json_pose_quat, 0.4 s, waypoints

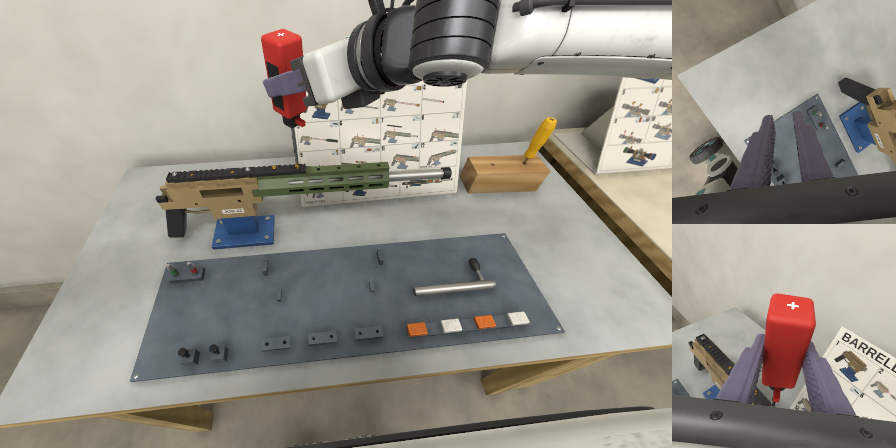R 578 20 1154, 70 58 -42, 64 -77 1, 42. L 350 399 1065, 31 0 -95, 89 -34 30, 22. Base. Head -6 51. Camera 144 -8 1344, 63 -6 -77, -10 -99 0
{"right": {"position": [0.578, 0.020, 1.154], "rotation": [0.180, -0.793, -0.289, -0.506], "gripper": 0.042}, "left": {"position": [0.350, 0.399, 1.065], "rotation": [0.092, 0.809, 0.566, 0.130], "gripper": 0.022}, "base": [0.000, 0.000, 0.000], "head": [-0.103, 0.888]}

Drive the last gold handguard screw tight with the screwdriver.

{"right": {"position": [0.580, 0.022, 1.143], "rotation": [0.182, -0.797, -0.287, -0.500], "gripper": 0.032}, "left": {"position": [0.351, 0.399, 1.063], "rotation": [0.089, 0.808, 0.569, 0.127]}}
